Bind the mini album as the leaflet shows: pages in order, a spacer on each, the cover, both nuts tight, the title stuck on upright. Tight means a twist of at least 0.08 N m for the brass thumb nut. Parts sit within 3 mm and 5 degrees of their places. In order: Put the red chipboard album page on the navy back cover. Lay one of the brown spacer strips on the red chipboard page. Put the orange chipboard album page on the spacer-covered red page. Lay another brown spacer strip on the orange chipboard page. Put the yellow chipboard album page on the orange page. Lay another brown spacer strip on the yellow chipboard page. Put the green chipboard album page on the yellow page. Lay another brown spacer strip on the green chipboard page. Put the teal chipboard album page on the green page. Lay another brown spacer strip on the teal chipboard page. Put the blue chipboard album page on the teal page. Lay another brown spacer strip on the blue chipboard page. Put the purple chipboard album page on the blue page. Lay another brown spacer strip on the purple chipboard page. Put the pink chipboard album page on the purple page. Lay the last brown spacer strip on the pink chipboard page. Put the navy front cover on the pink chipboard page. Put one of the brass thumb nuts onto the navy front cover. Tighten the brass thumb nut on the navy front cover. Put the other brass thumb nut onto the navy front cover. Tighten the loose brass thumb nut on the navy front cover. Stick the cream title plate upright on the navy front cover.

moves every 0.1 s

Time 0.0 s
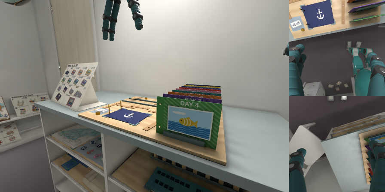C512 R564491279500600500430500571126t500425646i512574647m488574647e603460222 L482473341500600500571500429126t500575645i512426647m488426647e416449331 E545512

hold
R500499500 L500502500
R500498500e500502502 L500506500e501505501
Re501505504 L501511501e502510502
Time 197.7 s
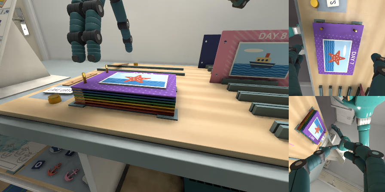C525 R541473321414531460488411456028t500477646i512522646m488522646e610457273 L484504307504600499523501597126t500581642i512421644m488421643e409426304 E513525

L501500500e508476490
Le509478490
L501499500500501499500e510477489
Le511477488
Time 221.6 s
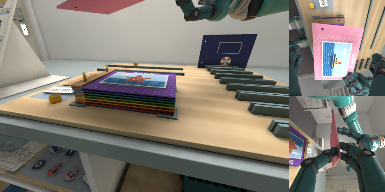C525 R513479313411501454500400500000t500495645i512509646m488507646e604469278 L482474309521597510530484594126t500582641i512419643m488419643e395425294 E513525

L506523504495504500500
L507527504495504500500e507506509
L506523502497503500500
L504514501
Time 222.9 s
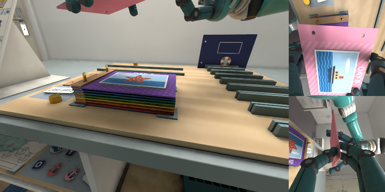C525 R513479313411501454500400500000t500495645i512509646m488507646e604469278 L485486310521598502535490593126t500577645i512426646m488426646e398428298 E513525

Lt500497501i500505501m500506501
Lt500496500i500505500m500505500
Lt500499500i500505500m500501500
Lt500498502i500501501m500502501
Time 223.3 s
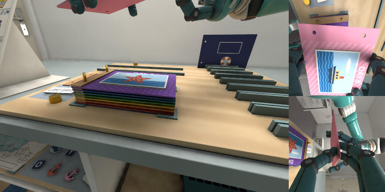C525 R513479313411500454500400500000t500495645i512509646m488507646e604469278 L485486310521598502535490593126t500574645i512432646m488431646e398428298 E513525

Lt500493503i500503502m500506502
Lt500488505i500507503m500510503
Lt500488504i500509503
Li500509502m500510502
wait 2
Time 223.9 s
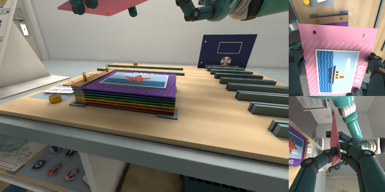C525 R513479313411501454500400500000t500495645i512509646m488506645e604469278 L485486310521598502535490593124t500573646i512432647m488432647e398428298 E513525

Rt500513494i500489496m500489495
Rt500501500i500499500m500499500
R500500500t500499500i500501500m500501500
Rt500498499i500502499m500503499
Rt500497499i500503499m500503499
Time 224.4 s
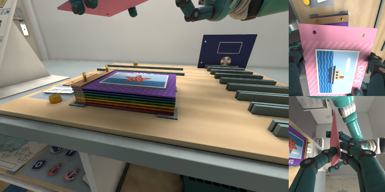C525 R513479313411500454500400500001t500492646i512511647m488509646e604469278 L485486310521598502536490593124t500573647i512432647m488432646e398428298 E513525

Rt500490500i500508500m500508500
Rt500484500i500514500m500513501
Rt500488500i500509500m500510501
Ri500504500
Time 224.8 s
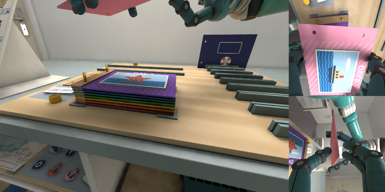C525 R513479313411500454500400500025t500479645i512522646m488519646e604470278 L485486310521598502535490593124t500573647i512432647m488432646e398428298 E513525

hold
Rm500501500
Rm500501500
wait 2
R504499502
R511498505
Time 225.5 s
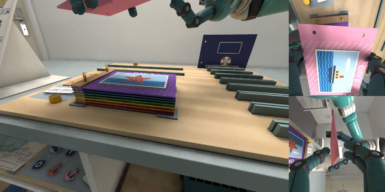C525 R514479314411500454500400500028t500477645i512522647m488522646e604469278 L485486310521598502535490593124t500573647i512432647m488432646e398428298 E513525

R520496509 L501500500
R528493513501500500500 L501501500500500501500
R532492515505500499500 L502510499499498503500t500490503m500510503
R529494515511499497500 L504524497499496506500
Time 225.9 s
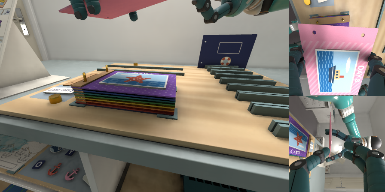C525 R526476320411504455498400494028t500477645i512522647m488522646e605468277 L486489310518598502534492594124t500573646i512432647m488432647e399428299 E513525

R526494514515499496500 L506537495498494509500
R524494514516499495500 L507544495498492511500e533504520
R524494514517499495500 L507542495498493511500e534504519
R524495514517499495500 L506532496499495508500
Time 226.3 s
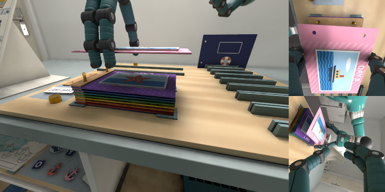C525 R537474326412521457492405470028t500477645i512522647m488522646e603462278 L488507307502600500525499597124t500573646i512432647m488433647e412430307 E513525

R521495512515499496500 L503519497499496505500
R515496509511499497500 L501508499
R509498505507500498500
R503499502503500499500
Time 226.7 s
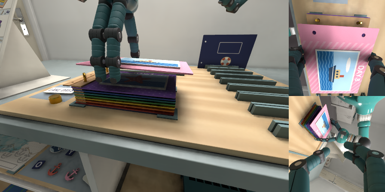C525 R543473329414531460488411456028t500477645i512522647m488522646e602459279 L489511307500600500523500597124t500573646i512432647m488433647e416431310 E513525

hold
R500500500
hold
L497501500501500499500
L492503501501500498500
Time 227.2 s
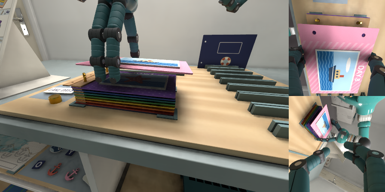C525 R543473329414531460488411456028t500477645i512522647m488522646e602459279 L488511307500600500523500597124t500573646i512432647m488433647e415431310 E513525

L489505502501500497500
L489504502502499497500
L493504501
L497503500
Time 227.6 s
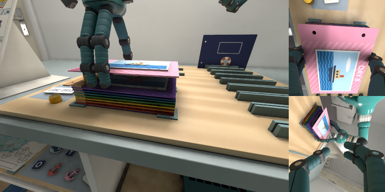C525 R543473329414531460488411456028t500477645i512522647m488522646e602459279 L484513308504600502522497598124t500573646i512432647m488433647e410433308 E513525

L499504500
L500505500
L500508500
L500512500
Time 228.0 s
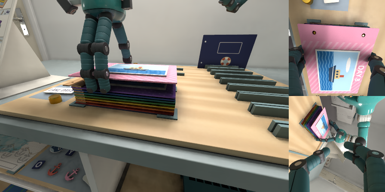C525 R543473329414531460488411456028t500477645i512522647m488522646e602459279 L484515308504600502522497598124t500573646i512432647m488432647e410434308 E513525

L500511501
L500506501
hold
hold
L500500500
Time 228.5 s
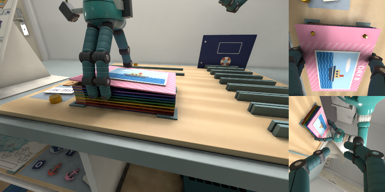C525 R543473329414531460488411456028t500477645i512522647m488522646e602459279 L484517308504600502522497598124t500573646i512432647m488432647e410435309 E513525

L500497501
hold
L501498502
L500499501
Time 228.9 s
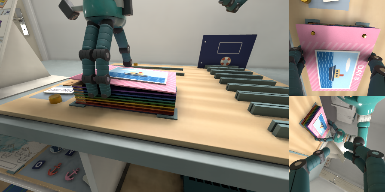C525 R543473329414531460488411456028t500477645i512522647m488522646e602459279 L484516308504600502522497598124t500573646i512432647m488432647e410435309 E513525

L499500501
L499501500
L499501499
L500500499t500491503i500509503m500511503
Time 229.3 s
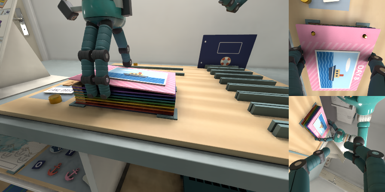C525 R543473329414531460488411456028t500477645i512522647m488522646e602459279 L484517308504600502522497598124t500573646i512432647m488432647e410435309 E513525

L501501499
L502501500
hold
L501501502
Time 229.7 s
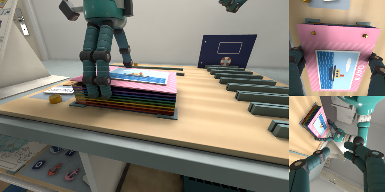C525 R543473329414531460488411456028t500477645i512522647m488522646e602459279 L484517308504600502522497598124t500574646i512432648m488433647e410435309 E513525

L500501502
L499502501e500498499
L499503501
hold
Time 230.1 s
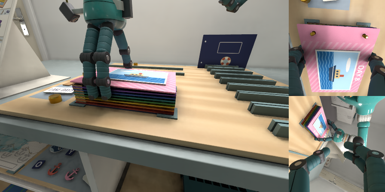C525 R543473329414531460488411456028t500477645i512522647m488522646e602459279 L484517308504600502522497598124t500574646i512432648m488432647e410435309 E513525

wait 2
Lt500495502i500504501m500505501
Lt500499500i500500501m500500501
Lt500502499i500499500m500499500
Lt500503499i500498501m500498501
Lt500504498i500497499m500497500
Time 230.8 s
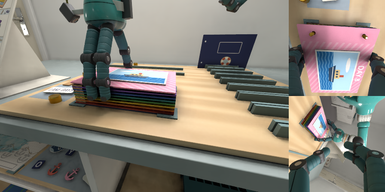C525 R543473329414531460488411456028t500477645i512522647m488522646e602459279 L484518308504600502522497598126t500576645i512428647m488429647e410435309 E513525

Lt500506497i500493497m500492497
Lt500503498i500493496
Lt500502499m500494497
hold
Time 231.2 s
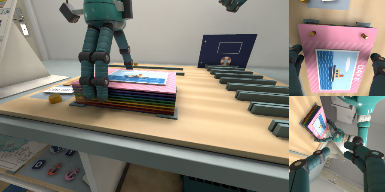C525 R543473329414531460488411456028t500477645i512522647m488522646e602459279 L484518308504600502522497598126t500581643i512421644m488421644e410435309 E513525

hold
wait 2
L500498500
L500495499
L500486499
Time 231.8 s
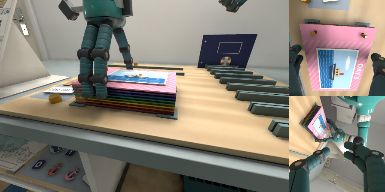C525 R543473329414531460488411456028t500477645i512522647m488522646e602459279 L484516308504600502522497598126t500581643i512421643m488421644e410434309 E513525

L500474500
L500470501
L500475500
L500484500
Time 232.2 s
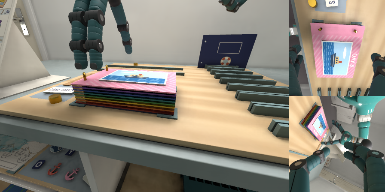C525 R543473329414531460488411456028t500477645i512522647m488522646e602459279 L484505308504600502522497598126t500581643i512421643m488421644e408430306 E513525

L501493500
L500499500
hold
hold
B500500504
